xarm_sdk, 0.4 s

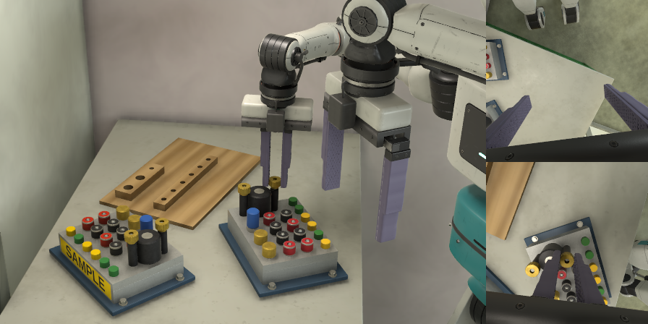R 332 -394 123, 0 0 -100, -85 52 0, 23. L 437 57 343, 0 0 -100, 0 100 0, 128. Base. Camera 946 826 894, -36 -80 -47, -91 40 1
right.set_servo_cartesian([331.5, -393.7, 123.3, -179.9, 0.1, -121.6])
right.set_gripper_position(154)
left.set_servo_cartesian([437.2, 57.0, 343.3, -180.0, 0.1, 180.0])
left.set_gripper_position(850)
base.move(0.0, 0.0, 0.0)

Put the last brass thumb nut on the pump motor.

right.set_servo_cartesian([331.7, -393.8, 123.4, -179.9, 0.1, -131.3])
right.set_gripper_position(254)
left.set_servo_cartesian([437.1, 57.0, 343.4, -180.0, 0.1, 180.0])
